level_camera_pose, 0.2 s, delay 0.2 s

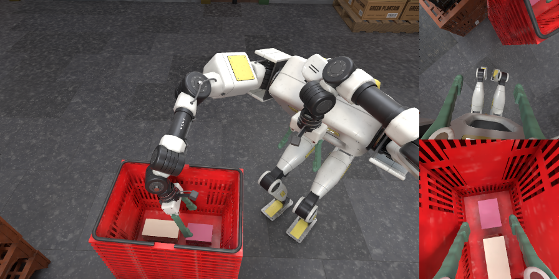R -73 930 486, 37 92 -9, -10 -6 -99, 97. L 303 700 605, 4 100 4, -68 0 73, 124. Camera 1669, 0 72 70, 100 0 0
R482732371537592491490494401097 L576675401504600504432500573124

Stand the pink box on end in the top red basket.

R485739370541591496490500400097
